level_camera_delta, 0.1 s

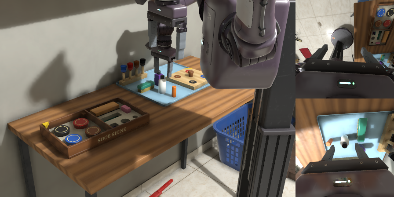R 74 629 1535, -1 100 0, -73 0 69, 66. L 51 315 940, 0 100 0, -56 0 83, 110. Base. Camera 734, 0 44 90, 100 -1 0

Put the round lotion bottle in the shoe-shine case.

R500524500500501499500 L500500500 B500500500
